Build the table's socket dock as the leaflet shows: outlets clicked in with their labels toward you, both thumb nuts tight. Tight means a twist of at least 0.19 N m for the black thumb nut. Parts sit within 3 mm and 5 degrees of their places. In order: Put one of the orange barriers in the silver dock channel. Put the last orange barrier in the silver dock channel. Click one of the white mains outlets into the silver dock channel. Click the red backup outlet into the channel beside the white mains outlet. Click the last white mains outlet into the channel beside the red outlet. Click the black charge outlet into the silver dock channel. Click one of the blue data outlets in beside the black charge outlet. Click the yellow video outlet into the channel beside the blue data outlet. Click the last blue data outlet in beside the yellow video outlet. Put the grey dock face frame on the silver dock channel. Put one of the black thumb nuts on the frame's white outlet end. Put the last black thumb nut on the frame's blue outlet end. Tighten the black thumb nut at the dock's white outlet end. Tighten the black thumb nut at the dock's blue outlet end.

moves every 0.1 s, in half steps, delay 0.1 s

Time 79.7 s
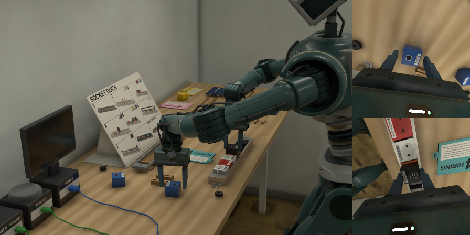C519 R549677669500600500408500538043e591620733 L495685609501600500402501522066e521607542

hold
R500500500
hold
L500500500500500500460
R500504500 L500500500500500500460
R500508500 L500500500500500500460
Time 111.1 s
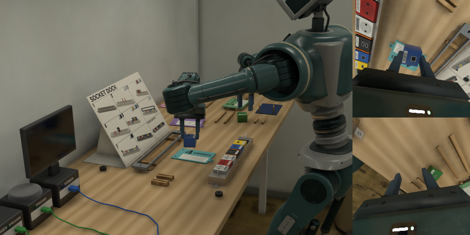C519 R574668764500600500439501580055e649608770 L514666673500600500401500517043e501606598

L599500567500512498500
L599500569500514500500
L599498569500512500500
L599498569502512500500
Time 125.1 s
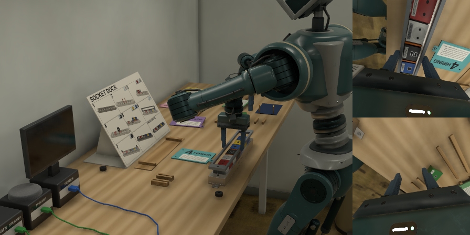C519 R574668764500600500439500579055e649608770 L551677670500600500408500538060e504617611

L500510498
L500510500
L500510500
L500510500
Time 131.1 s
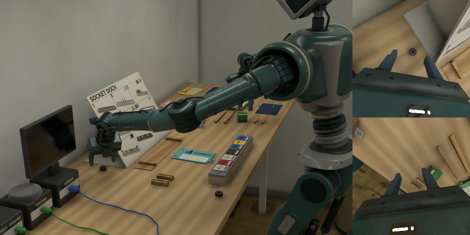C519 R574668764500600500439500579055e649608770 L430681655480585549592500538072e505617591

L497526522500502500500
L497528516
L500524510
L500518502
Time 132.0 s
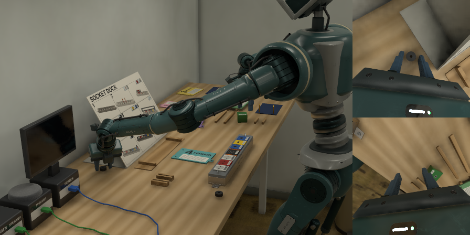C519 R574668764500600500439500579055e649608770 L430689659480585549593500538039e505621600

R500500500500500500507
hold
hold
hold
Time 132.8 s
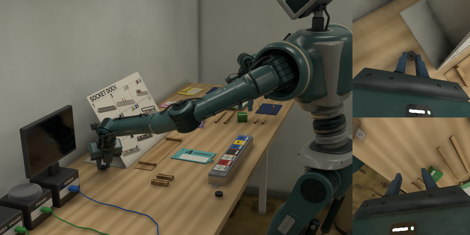C519 R573668762500600500439500579052e648608770 L430687659480585549593500537023e505620599

R470500419 L515428489486524507500
R466500404 L525428481475542511500
R465500396 L535444474467558515500
R461500394 L541464470463568514500e493462476
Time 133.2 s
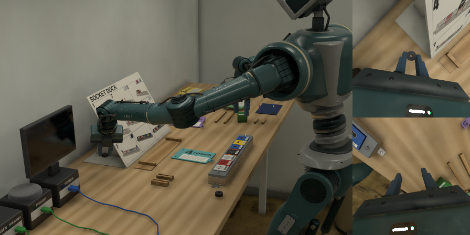C519 R566668744501600500439500579052e639611769 L434673656484590541598511514023e504614591

R461500394 L541482468463574510500
R461500394 L541494468466576506500
R461500394500500502500 L543500472468578505500
R461500392 L543500478470578501500
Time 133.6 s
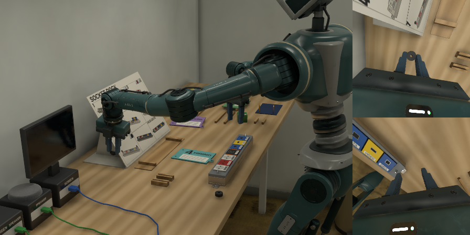C519 R557669720501600500439500579052e621616763 L443669649493597522588516455023e503608587

R461500392 L543500482472578497500
R463500394 L545498488474578493500
R463500394 L544498492476578489500
R461500394 L544498496479578485500e493492524
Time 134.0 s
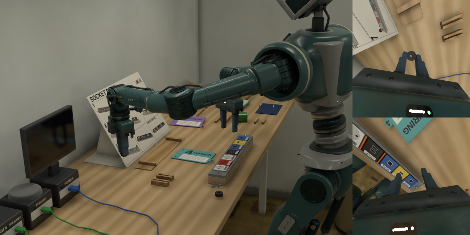C519 R548669696500600500439500579052e603620752 L453669645503600503546501411023e502606588

R461500394 L544498498481578481500e493488526
R463500396 L546498500481578477500
R464500402 L546496504483576473500
R470500417 L544496506487576469500
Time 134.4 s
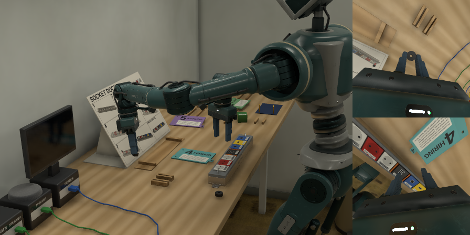C519 R539669673501600500439500579052e587621734 L463668644513597482487484402023e501605593

R475500435 L544496506490574465500
R484500457 L544496508490570463500
R493498482 L542496510492566464500
L536496510495556468500e496494536
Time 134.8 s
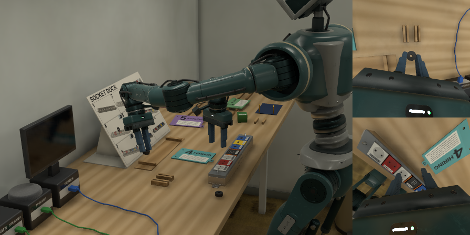C519 R534669660501600500439500579052e580620721 L472668646523590464434487426023e500606602

L528498507497542472500e497480528
L518498505499528480500e497484522
L508498502e498492510
hold
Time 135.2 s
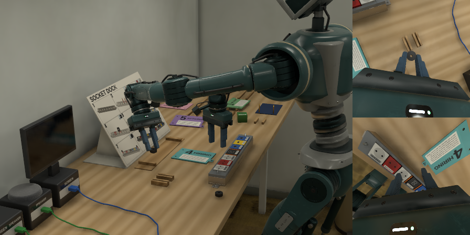C519 R534669660500600500439500579052e580620720 L478667647527585454414500448023e500603608

hold
hold
B499502502
B497507509
B493514518
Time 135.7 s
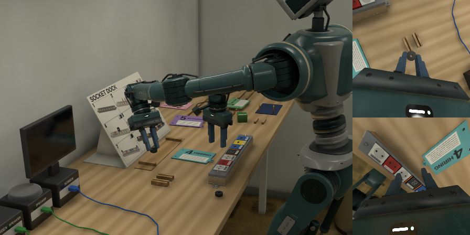C519 R534669660500600500439500579052e580620720 L478667647527585455415499448023e500603608

B489520527
B486526534
L500500498500500500500 B484530539
B484531541
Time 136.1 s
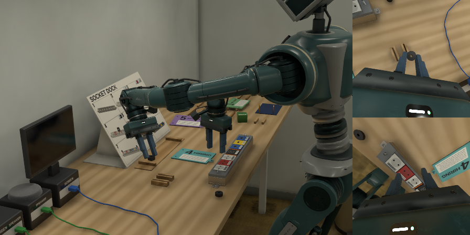C519 R532669644500600500433500574052e572620707 L476667626531585457419499441023e501603589

B484531541
B484530539
B485527535
B488521529
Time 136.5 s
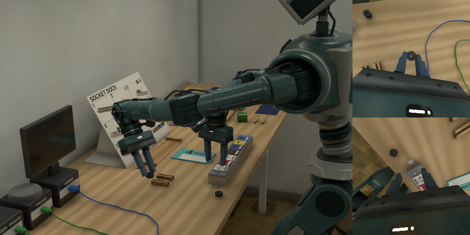C519 R530669617500600500424500565052e562620685 L477667593536585461427500432023e507603559

B492515521
B496508511
hold
hold
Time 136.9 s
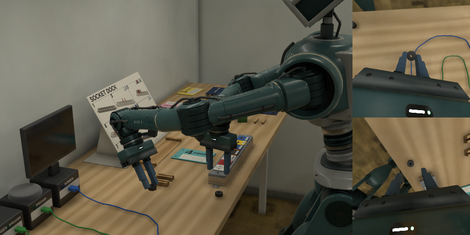C519 R530669603500600500420500560052e558620673 L479667575538585464432500427023e511603544

R500542502 B500500500
R500578502
R500564502
R500530500
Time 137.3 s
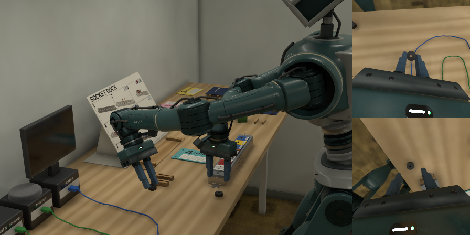C519 R530677603500600500420500560052e560624673 L479667575538585463432499427023e511603544

R500512500
R500506500
hold
hold
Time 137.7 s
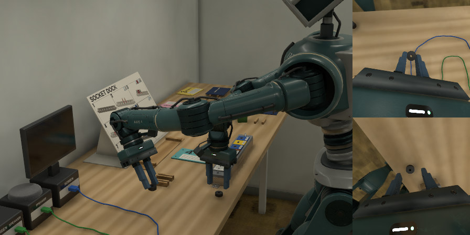C519 R530682603500600500420500560052e560625673 L479667575538585463432499427023e511603544

hold
R500506498500492500486
R502512498500484500500
R502514498498480500500
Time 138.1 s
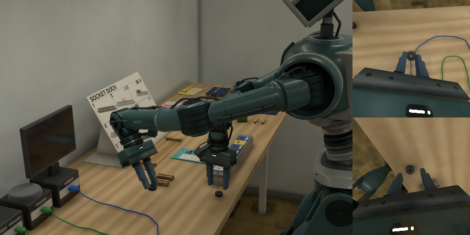C519 R530683603500600500418500557043e560625672 L479667575538585463432499427023e511603544

R502516498498478500500
R502520498500480500500
R502524498500484500500
R502522498500490500500
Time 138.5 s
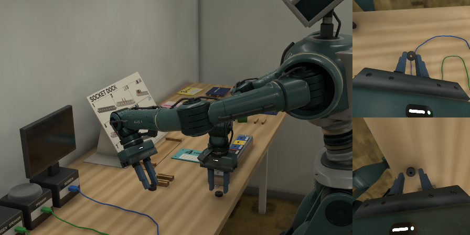C519 R530687603500600500410500544038e561626672 L479667575538585463432499427023e511603544

R502516500
R500506500
hold
hold
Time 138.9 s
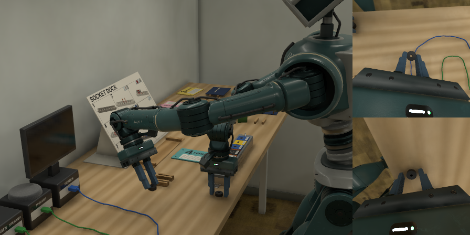C519 R531689603500600500409500541038e561627672 L479667575538585463432499427023e511603544

R500500500500500500462
hold
hold
hold
hold
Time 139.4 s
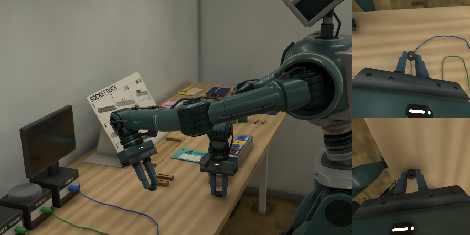C519 R531689603500600500409500541024e561627672 L479667575538585463432499427023e511603544

hold
R500496500
R500480500
R500460504500498500500
R503438518500492500500
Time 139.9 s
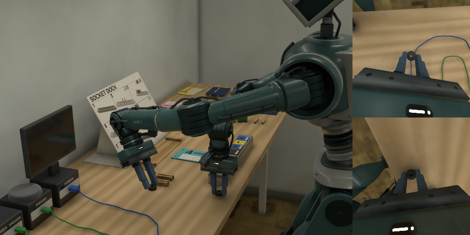C519 R531688603500600500409500541024e561626672 L479667575538585463432499427023e511603544

R511424533500484500500 L502500502
R517430559500470500500e497472566 L515500517e500494500
R526448585500456500500e510478587 L533500534e498488500
R531470602500448498500 L550500550e498490504
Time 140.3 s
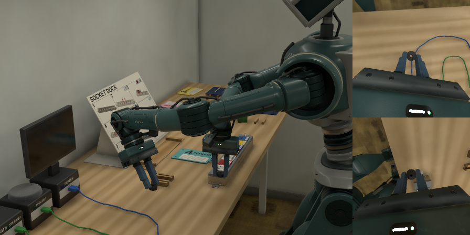C519 R533673610499600499404499528024e559620682 L481667576538585463432500427023e511602544

R533488608502444498500 L561500563e498494510
R535498608502444498500 L569500569e495490518
R535500610500444498500 L573500571e495496524
R535500610500444498500 L575500573e497506528
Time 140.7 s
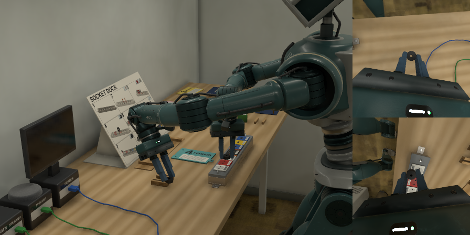C519 R540668633499600500401499488024e566616704 L494667589538585463431499427023e510600546

R533500608500444500500 L575502573502502498500e496510534
R533500608500444500500 L573502573
R535500608500444498500 L573500573
R535498608502444498500 L573500575
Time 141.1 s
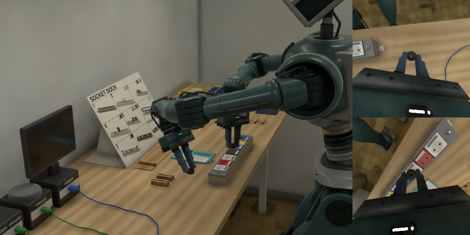C519 R548668657499600499415499447024e582610725 L511667605538585463431500428023e509602554

R533498606502442500500 L573500573
R531500606500442500500 L567502565
R533500608500444498500 L558504557e504504552
R533498608500444498500 L538512540e504504540
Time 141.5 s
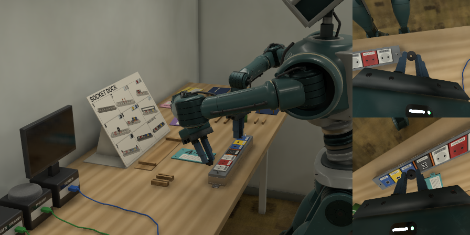C519 R556668681500600500445499416024e604603739 L527667620538585463431500428023e510606566

R531498606500444500500 L521520523500500500500e507514524
R528500595500448500500 L508522508e506514510
R526502581502456500500 L502518502
R517512559502468500500 L500512500
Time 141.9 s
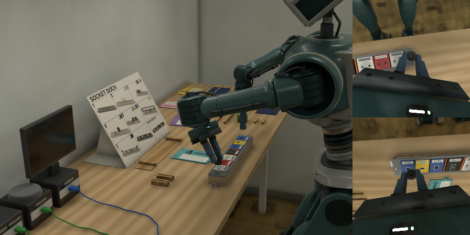C519 R563668704500600499483499401024e626597744 L533671626538585463431500428023e511607572

R510520535500482500500 L500506498
R505522514500492500500 L498504498
R500518504
R500512498 L500500500
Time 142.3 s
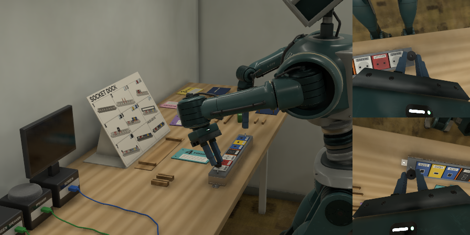C519 R566671713500600500499500400024e633596744 L533673626538585463431500428023e512608572

R500506498
hold
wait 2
R500502500 L500502502
R502508502 L500504506
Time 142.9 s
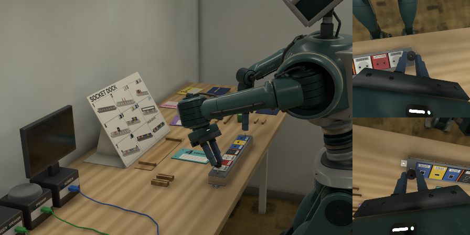C519 R566673713500600500500500400024e632597744 L533673626538585463431500428023e512608572

R502510502 L502506506498500500500
R502510502 L502508502
R502512500502500498500 L500510500
R500512500 L498510500
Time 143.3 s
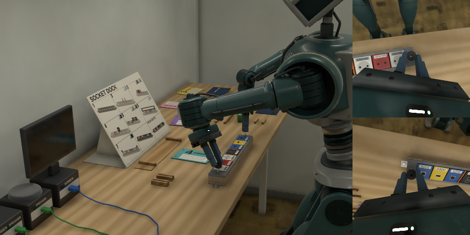C519 R567675713500600500500500400024e632597744 L533674627538584462431499428023e512609574

R500510500500500500500 L500510500
R500510500 L500512500
R500510500 L500512500
R500508500 L500508500
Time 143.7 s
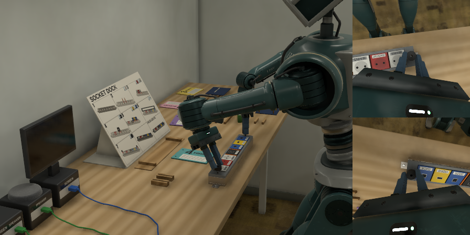C519 R567678713500600500500500400024e631598744 L533676627538584463431499428023e512610574

hold
hold
L500500500500500500517
hold
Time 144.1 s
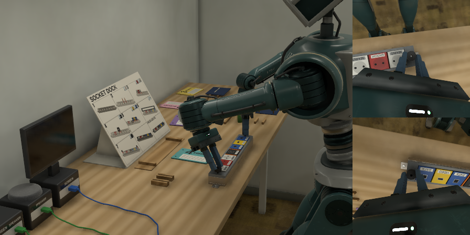C519 R567679713500600500500500400024e631599744 L533677627538584463431499428023e513611574

hold
hold
hold
L500494500
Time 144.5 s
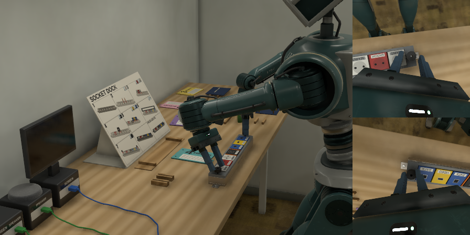C519 R567679713500600500500500400024e631599744 L533677627538584463431499428040e513611574

L500486500
L500478500498490508500
L500476500495474518500
L500480500495456528500
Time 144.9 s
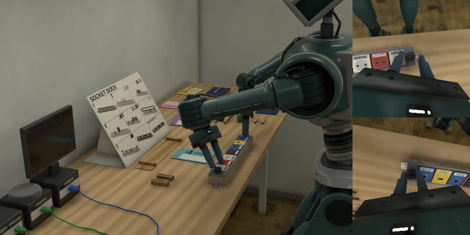C519 R567679713500600500500500400024e631599744 L533674627537586464435496424040e512609574

L500490500492442536500
L500496500492432538500e491476472
L500500500496428538500
L500500500498428536500
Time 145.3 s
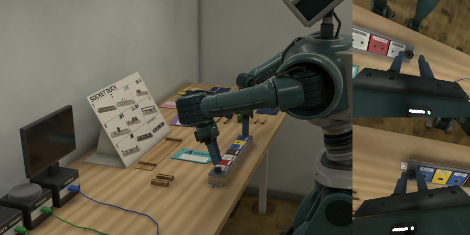C519 R567679713500600500500500400024e631599744 L533672627527593475479480404040e510605568

L502502500500426534500
L502502500503426530500
L500504500505424528500
L500506500509424526500
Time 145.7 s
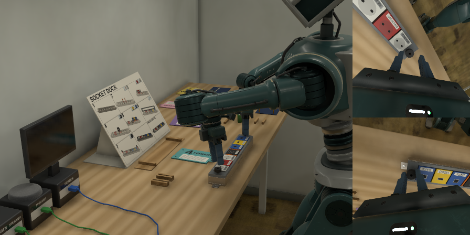C519 R567679713500600500500500400024e631599744 L534672627513598487538483409040e509603562

L500508500511424523500
L500514500511438517500e503508482
L500524500508460510500
L500524500504478506500
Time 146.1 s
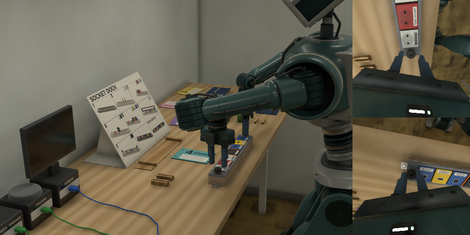C519 R567679713500600500500500400024e631599744 L534675627502600499579498438040e510604557

L500520500
L500512500
hold
hold
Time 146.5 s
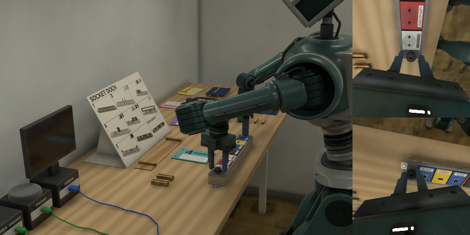C519 R567679713500600500500500400024e631599744 L534679627500600500582500443040e510607557

R500500500500524500500 L500500498500524500460
R500500500500550500500 L498500498500552500500
R500500500500580500500 L498500500500580500500e496480506
R500500500502604500500 L500500500500602500500
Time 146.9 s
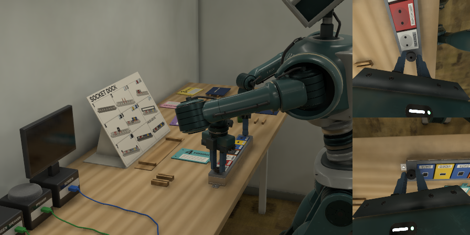C519 R567679713500600500473500404024e631599744 L533679627500600500564500423025e510606556

R500500500502612500500 L500500500500614500500
R500500500502614500500e496500500 L500500500500618500500e498478510
R500500500502616498500 L500500500498618500500
R500500500502616498500 L500500500498616500500
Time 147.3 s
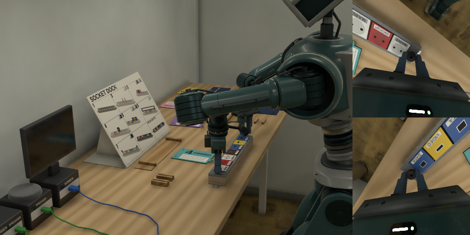C519 R567679713500600500410500457024e632600743 L533679627500600501483501401024e509601558

R500500500502616498500 L500500500500616500500e498480510
R500500500502616498500 L500500500500616500500
R500500500502616498500 L500500500500616500500e498476510
R500500500502616500500 L500500500500616500500
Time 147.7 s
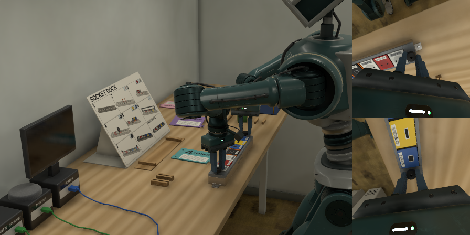C519 R567679713501600500410500543024e632601743 L533679627500600500413500451024e509597560

R500500500502616500500 L500500500500616500500
R500500500502616500500e500500500 L500500500500616500500
R500500500502616500500 L500500500500618500500
R500500500504616500500 L500500500500618500500e500482510
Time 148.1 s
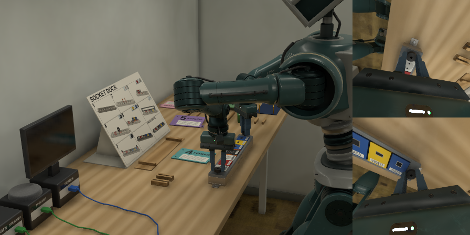C519 R567679713501600500476500597024e632602743 L533679627500600500407500537024e508593562

R500500500504616500500 L500500500500616500500
R500500500504616500500 L500500502500616500500e500478510
R500500500502616500500 L500500502500616502500
R500500500502616500500 L500500502500616502500
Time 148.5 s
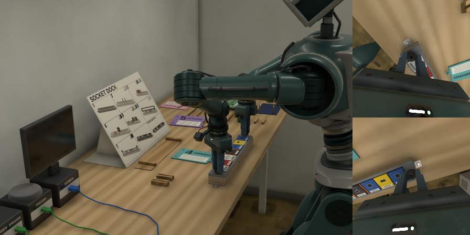C519 R567679713500600500560499580024e632602743 L533679626500600500470500595024e508589564

R500500500502616500500e498500500 L500500502500618500500
R500500500502616500500 L500498502500618500500
R500500500502616500500 L500498502500616500500e502484510
R500500500502616500500 L500498502500616500500
